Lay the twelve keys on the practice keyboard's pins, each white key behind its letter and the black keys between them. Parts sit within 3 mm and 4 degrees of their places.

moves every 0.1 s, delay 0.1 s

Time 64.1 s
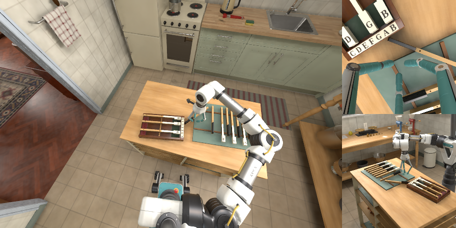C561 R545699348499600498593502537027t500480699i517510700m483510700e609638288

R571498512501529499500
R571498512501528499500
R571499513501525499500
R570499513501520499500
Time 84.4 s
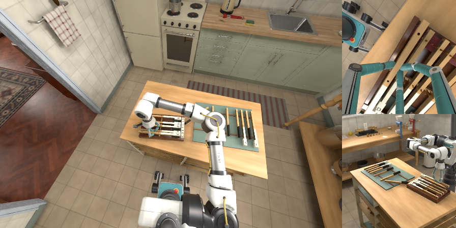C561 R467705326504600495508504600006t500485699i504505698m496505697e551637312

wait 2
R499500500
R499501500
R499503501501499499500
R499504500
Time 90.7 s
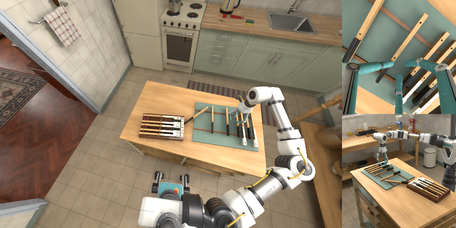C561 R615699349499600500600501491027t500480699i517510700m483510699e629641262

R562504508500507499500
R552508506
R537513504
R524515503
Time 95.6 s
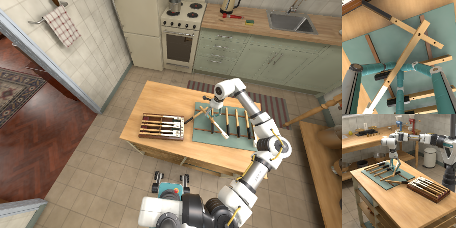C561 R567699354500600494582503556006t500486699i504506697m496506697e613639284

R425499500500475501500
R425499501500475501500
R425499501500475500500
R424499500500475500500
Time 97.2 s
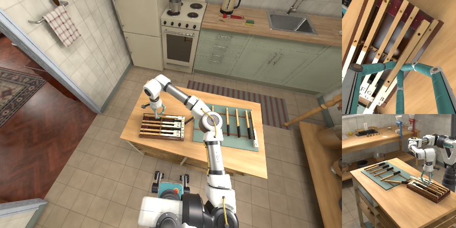C561 R474701357504600495508505600006t500486699i504506697m496506697e545637312

R492509499
R497504499501500500500
hold
hold
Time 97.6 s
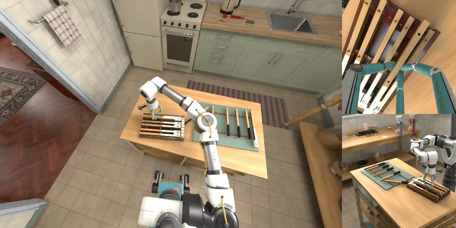C561 R469705357504600495509504600006t500486699i504506697m496506697e541639312

hold
hold
R500501499500500499500
R500503499
R500505499500500498500
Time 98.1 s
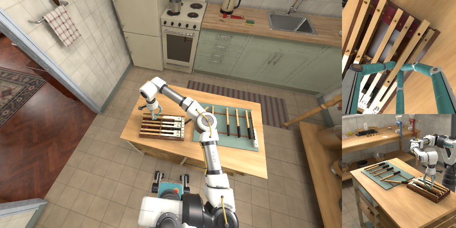C561 R470705357505600496509504600006t500486699i504506697m496506697e541639312

R499505499
R499505499
R499505499
R499506500
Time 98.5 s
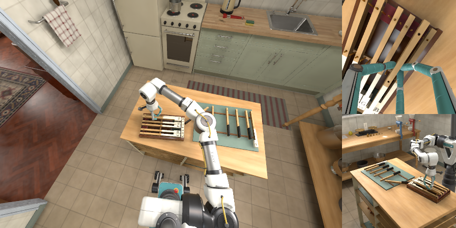C561 R470707357506600496509504600006t500486699i504506697m496506697e541640312

R499506500
R499505500
R499504499
R499505498
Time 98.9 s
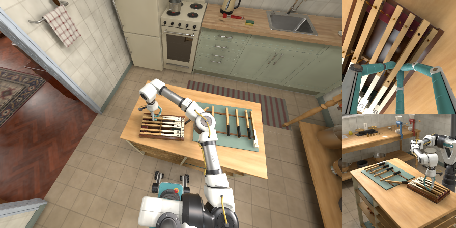C561 R470709358506600496509504600006t500486699i504506697m496506697e541641313

R499505497
R499506498
R499505499
R500505499
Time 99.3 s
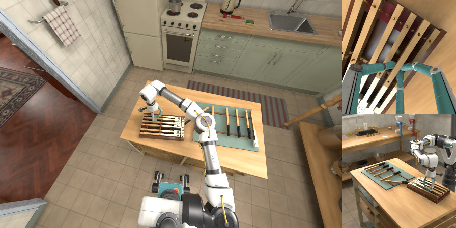C561 R470712357506600496509504600006t500486699i504506697m496506697e541643313

R499505500
R499505499
R499504499
R499503499
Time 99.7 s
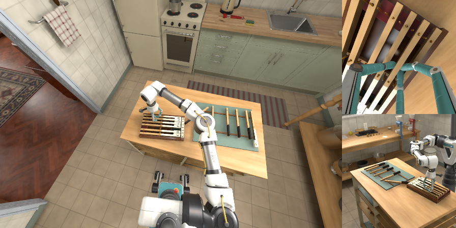C561 R470713357506600496509504600006t500486699i504506697m496506697e541643313

hold
hold
hold
Rt500511497i491493496m509493496
R500500499t500501500i500500501m500500501
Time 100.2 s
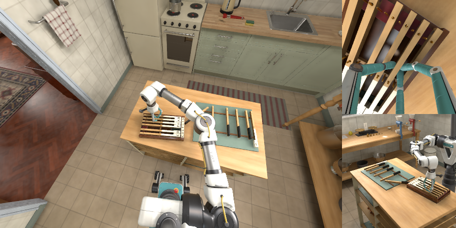C561 R470714357506600496509504600006t500486699i504506697m496506697e541644313

Rt500499500i501500500m499500500
R499499499t500499500i501501500m499501500
R499498499t500498499i502501499m499501499
R499495499t500501500i500501500m501500500
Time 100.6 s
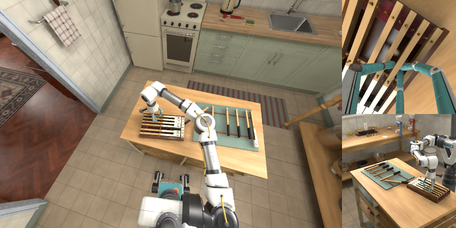C561 R470714357506600496509504600009t500485699i505506697m494507698e541644313

R499486499t500496500i504503500m497502500
R500476499t500496500
R502469499500501500500t500493500i510504501m491503500
R507468498500502500500t500497500i508502501m492502501
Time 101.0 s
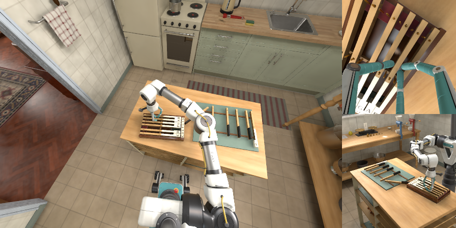C561 R470708357506600496509504600019t500480699i510509698m490509698e541641312

R517473498500504500500t500501501i506501502
R528478498500506500500m497500501
R543485497500508500500i501499501
R555491497500511500500i501499500
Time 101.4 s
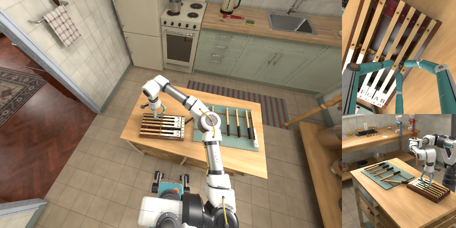C561 R476701357506600496513504599026t500480700i516511699m484510699e546637312

R564495496501515501500
R569497496501518501500
R571498496501519500500
R571499496500520500500
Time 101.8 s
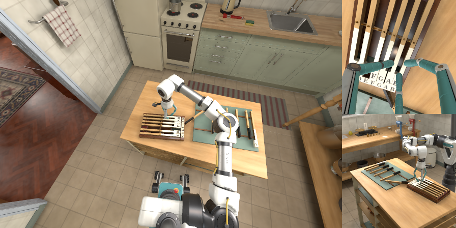C561 R497699356504600496530503595026t500481700i517510699m484510699e565637310

R571499496500521500500e559501480
R571499496500521500500e557501477
R571499496500521500500e555501474
R571498495500521500500
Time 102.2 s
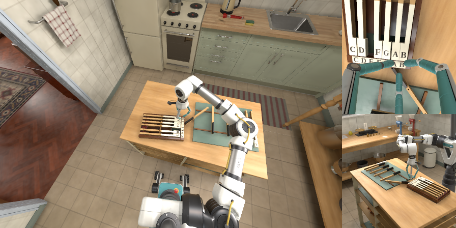C561 R520699355502600496551502586026t500481700i517510699m484510699e585637303

R571499495500521500500
R571499495501521500500
R570499496501521500500
R570499496501521500500
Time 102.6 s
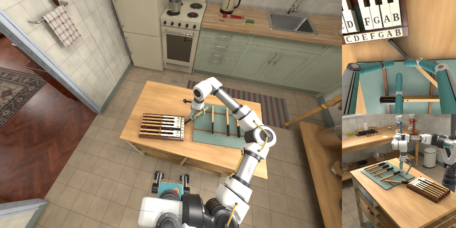C561 R543699354501600496570502571026t500481700i517510699m484510699e602638293

R571499496500521499500
R571499496500521499500
R571499496501521499500e530502468
R570498496501521499500
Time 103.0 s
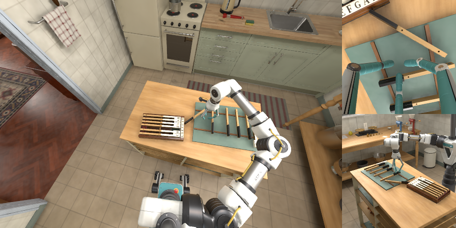C561 R566699353500600497585502553026t500481700i517510699m484510699e614639283

R571498496501522499500
R570498496501521500500
R571499496501521499500
R571498495501521499500
